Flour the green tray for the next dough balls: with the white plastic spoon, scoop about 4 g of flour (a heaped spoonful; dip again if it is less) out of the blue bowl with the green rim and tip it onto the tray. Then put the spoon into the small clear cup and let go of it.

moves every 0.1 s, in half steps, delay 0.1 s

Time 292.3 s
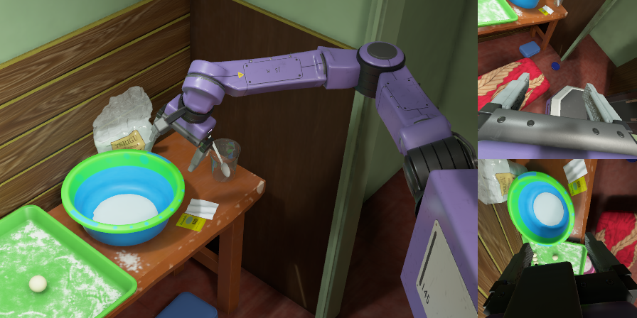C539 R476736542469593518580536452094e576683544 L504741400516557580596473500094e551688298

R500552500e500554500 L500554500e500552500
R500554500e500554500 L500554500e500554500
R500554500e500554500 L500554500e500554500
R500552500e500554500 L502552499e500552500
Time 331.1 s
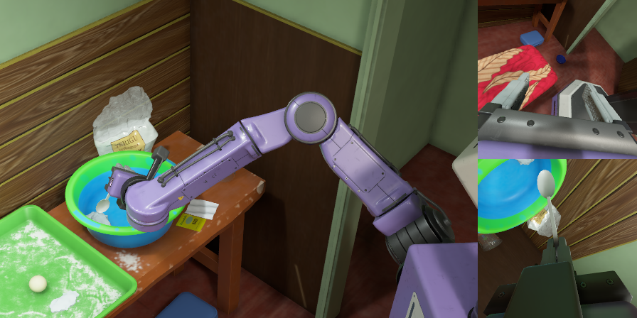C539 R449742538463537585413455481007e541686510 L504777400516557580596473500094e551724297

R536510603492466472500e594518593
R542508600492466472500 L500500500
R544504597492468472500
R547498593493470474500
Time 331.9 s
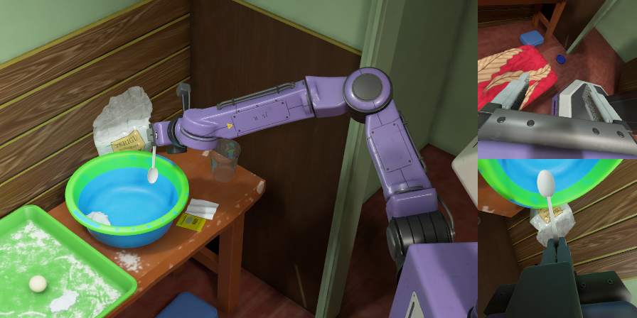C539 R463744571449558563416481449007e571688533 L504777400516558580596473501094e551724297

R558488585492472477500e501436445
R558498585492472477500e502470474
R558508580492474477500e504494495
R559514577492474477500e503510510
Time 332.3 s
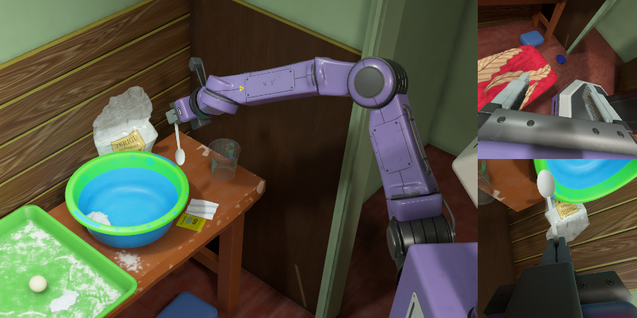C539 R474742587448568551424491436007e571674523 L504777400516557580596473500094e551724297

R562520574493472479500e504520520
R562524571493472479500e505528527
R560524566494474480500e506534533
R554520560494476480500e506538533
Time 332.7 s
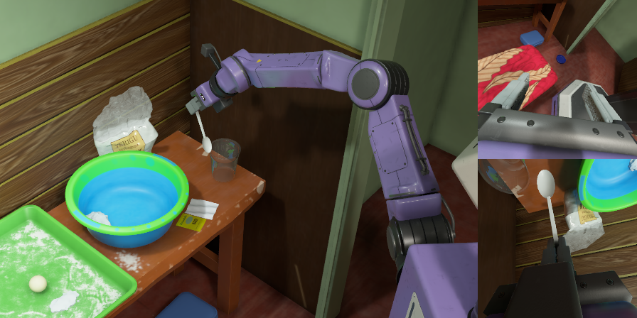C539 R485746600450577540435497424007e572676525 L504777400516557580596473501094e551724297

R546516548496480484500e503534528
R535510536498486488500
R520506521
hold
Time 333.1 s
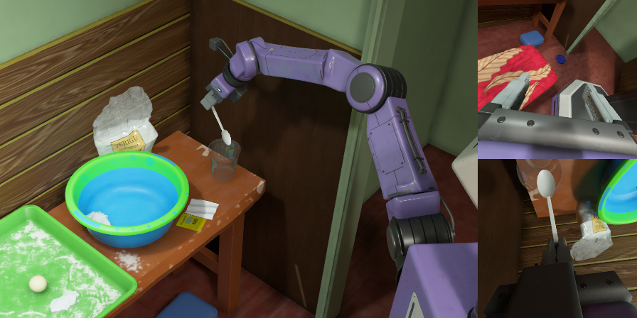C539 R493749609454582533443501418007e573682531 L504777400516557580596473501094e551724297

hold
hold
R500500500500498500500
hold
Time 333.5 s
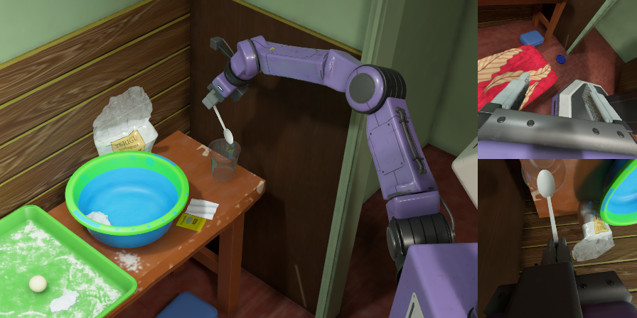C539 R493749609454583533444501417007e573683531 L504777400516557580596473501094e551724297

hold
hold
R500510500
R498526501
R497552504
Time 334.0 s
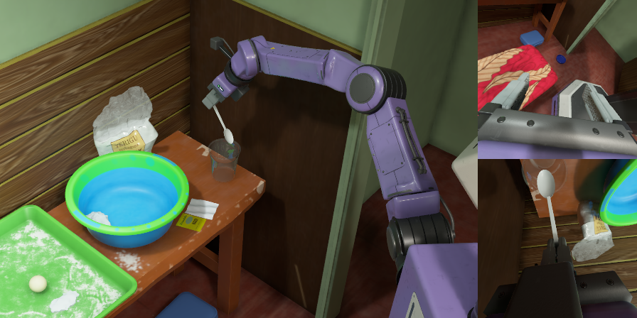C539 R493749609454583532444501417007e574684532 L504777400516557580596473501094e551724297

R497570506501500502500
R498578505
R498578505
R497568504500500500500
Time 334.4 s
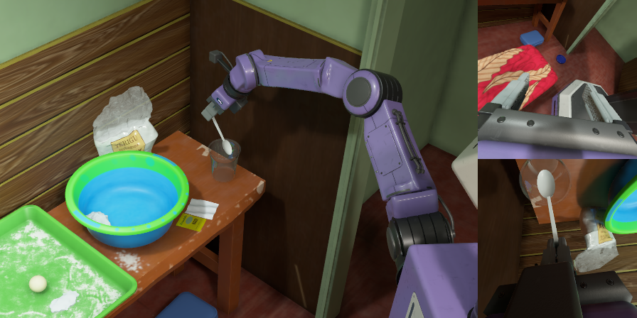C539 R493762610453582532444501417007e573690535 L504777400516558580596473501094e551724297

R496562502499500498500e483532511
R498554501498500496500e484528508
R498548501e486526507
R500538500e490520507
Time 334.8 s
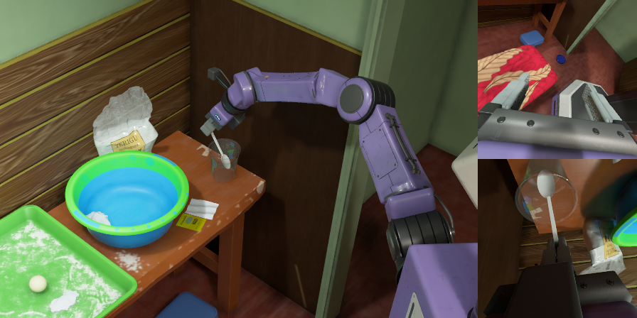C539 R492772611454583532444501417007e571694537 L504777400516558580596473501094e551724297

R500526500499500498500
R500514500
hold
hold
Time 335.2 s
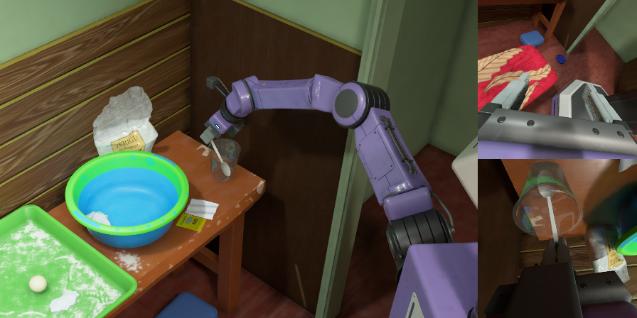C539 R492777611455584531444501417007e569698537 L504777400516557580596473501094e551724297

hold
hold
hold
hold
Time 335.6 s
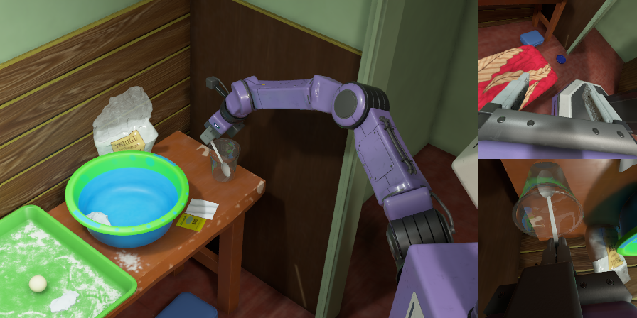C539 R492777611455584531444501417007e569698537 L504777400516557580596473501094e551724297

R500498500500500500523
hold
hold
hold
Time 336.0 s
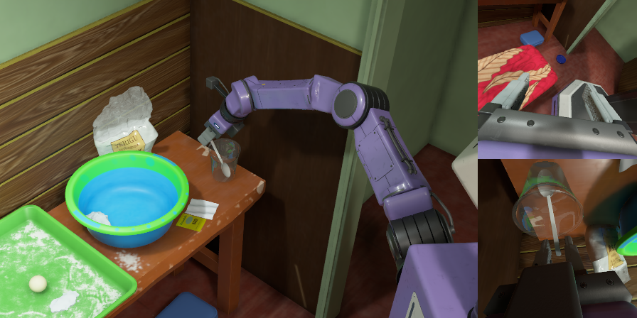C539 R492777611455584531444501417030e569698537 L504777400516557580596473501094e551724297

hold
R503494496
R508486494500500500508
R514470488
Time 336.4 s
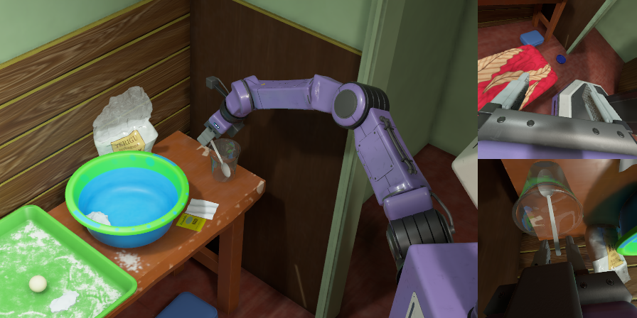C539 R492777611456584531444501417030e569697537 L504777400516557580596473501094e551724297

R520454483500500500520
R516436475
R507422471500500500526
R491412466
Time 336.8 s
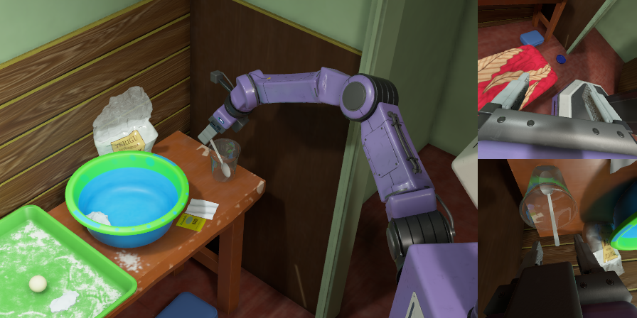C539 R495768607455584531444501417071e574688534 L504777400516557580596473500094e551724297

R479406464499500498510e496444462
R475418466e489456465
R477438474e490470473
R488466486e494484485
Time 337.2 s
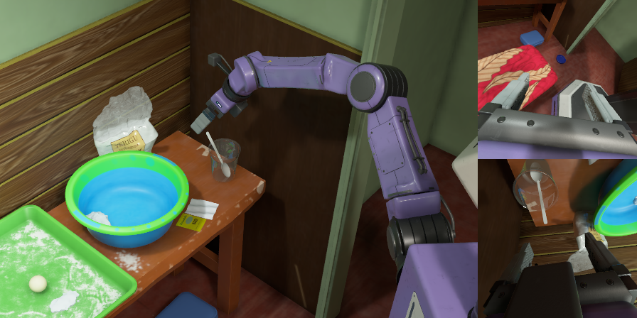C539 R492753601456584531444502417094e573679528 L504777400516557580596473500094e551724297

Re497494495
R499496498
hold
hold
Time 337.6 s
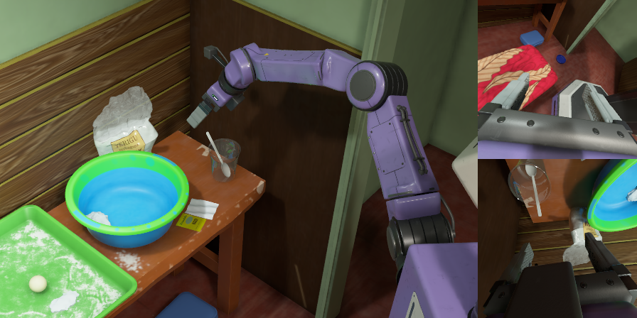C539 R491750600456584531444501417094e572678527 L504777400516557580596473500094e551724297

hold
hold
hold
hold
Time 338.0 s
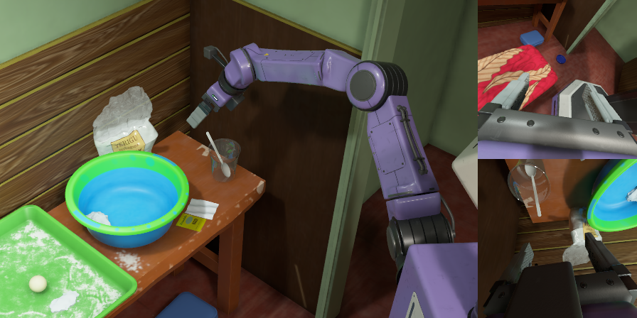C539 R491750600456584531444501417094e573678527 L504777400516557580596473501094e551724297

hold
hold
hold
hold
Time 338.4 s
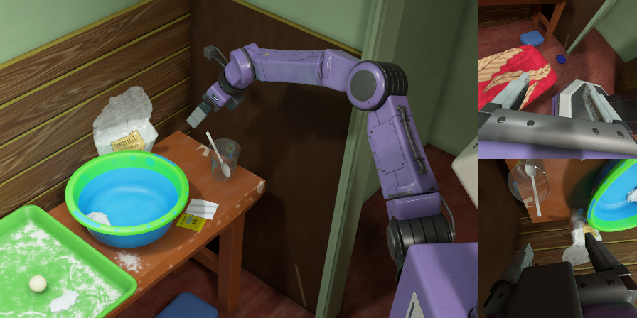C539 R491750600456584531444501417094e573678527 L504777400516557580596473501094e551724297

hold
hold
hold
hold
